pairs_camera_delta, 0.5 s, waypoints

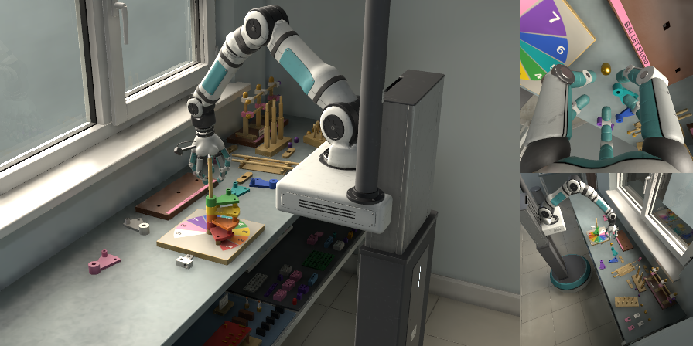R -155 7 2453, 11 88 47, 49 -46 74, 59, tips 0 -38 147, 36 -11 147, 22 30 147, -22 30 146, -36 -12 146. Base. Camera 1865, 0 -91 -41

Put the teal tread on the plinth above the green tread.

position x=+59 y=+27 z=+85 rotation rx=-3.9 ry=-8.0 rz=+3.1 grip=-1 thumb thumb_x=+0 thumb_y=-1 thumb_z=+0 index index_x=+0 index_y=+1 index_z=+0 middle middle_x=+0 middle_y=+0 middle_z=+0 ring ring_x=+0 ring_y=+0 ring_z=+0 little little_x=+0 little_y=+0 little_z=+0 | base forward=+0 left=+0 turn_left=+0.0
